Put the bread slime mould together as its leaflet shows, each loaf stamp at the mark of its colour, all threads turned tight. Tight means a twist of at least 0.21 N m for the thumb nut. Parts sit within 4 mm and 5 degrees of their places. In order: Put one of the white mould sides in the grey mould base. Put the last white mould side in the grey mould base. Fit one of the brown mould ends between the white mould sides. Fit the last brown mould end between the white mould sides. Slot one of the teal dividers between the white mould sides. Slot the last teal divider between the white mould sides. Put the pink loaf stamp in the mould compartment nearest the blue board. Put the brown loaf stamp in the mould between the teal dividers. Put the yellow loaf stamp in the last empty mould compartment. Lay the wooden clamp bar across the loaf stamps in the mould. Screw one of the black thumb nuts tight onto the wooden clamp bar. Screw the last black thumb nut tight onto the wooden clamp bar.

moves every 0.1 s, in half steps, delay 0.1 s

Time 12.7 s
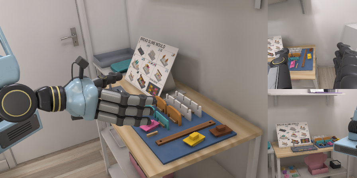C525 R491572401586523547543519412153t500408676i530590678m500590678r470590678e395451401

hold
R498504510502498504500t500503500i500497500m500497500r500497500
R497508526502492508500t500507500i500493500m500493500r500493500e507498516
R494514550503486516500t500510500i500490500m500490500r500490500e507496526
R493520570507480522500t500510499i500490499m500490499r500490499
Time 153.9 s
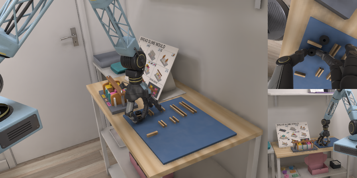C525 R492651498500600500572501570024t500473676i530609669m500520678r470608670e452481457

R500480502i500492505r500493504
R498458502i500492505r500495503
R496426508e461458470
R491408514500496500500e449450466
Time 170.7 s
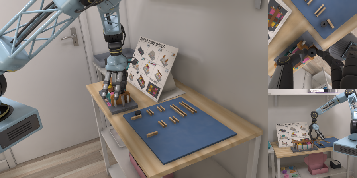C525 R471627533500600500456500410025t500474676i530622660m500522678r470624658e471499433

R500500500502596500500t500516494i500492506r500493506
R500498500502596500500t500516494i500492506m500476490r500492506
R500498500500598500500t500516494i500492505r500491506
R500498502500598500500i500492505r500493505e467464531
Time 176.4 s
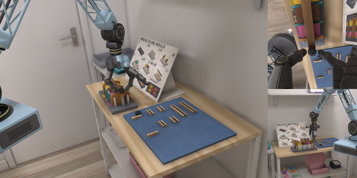C525 R472627532500600500596500528038t500468676i530625657m500529678r470624657e429469472

R500502500500396500500e540512462
R500500502500394500500
R502498500500394500500
R500500500500394500500
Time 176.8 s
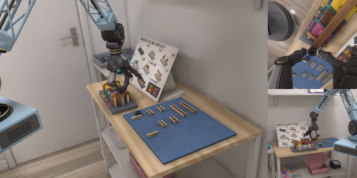C525 R472627533500600500551500586038t500468676i530625657m500529678r470624657e437471464

R498500500500394500500
R500500500500394502500e544522462
R500500502500396500500
R500500500500398500500e544526462
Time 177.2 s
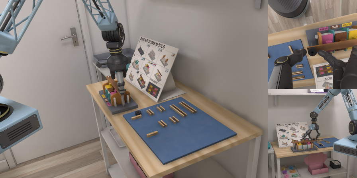C525 R472627533500600500477500597038t500468676i530625657m500529678r470624657e444474457

R498502500500398500500
R500500500500398500500
R500500500500400500500e540532464
R498500500498400500500
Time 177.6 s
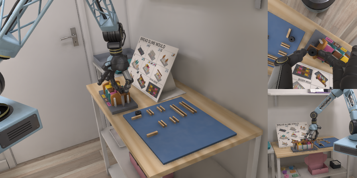C525 R472627533500600500418500557038t500468676i530625657m500529678r470624657e453480449

R500502500500400500500
R498502502500400500500e537538466
R498500500500402500500
R500500498500402500500
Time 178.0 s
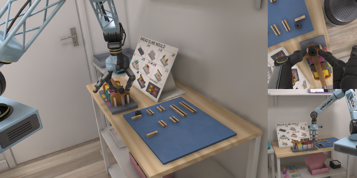C525 R471627533500600500401500489038t500468676i530625657m500529678r470624657e461487442

R500500500500402500500e535538469
R498500500500404500500
R500500500500406500500e533542471
R500500498500406498500
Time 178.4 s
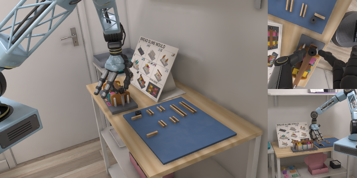C525 R471627533499600500431500428038t500468676i530625657m500529678r470624657e468495436

R500500498500420498500
R498500500500456500500
R498500502500486500500
hold
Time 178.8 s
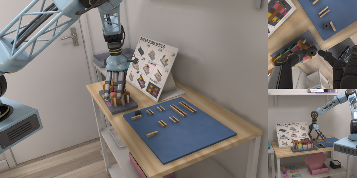C525 R471627532500600500477500403038t500468676i530625657m500529678r470624657e472501432

R500500500
Rt500503500m500498500
R500500500500502500500t500505500m500496500
R500500500
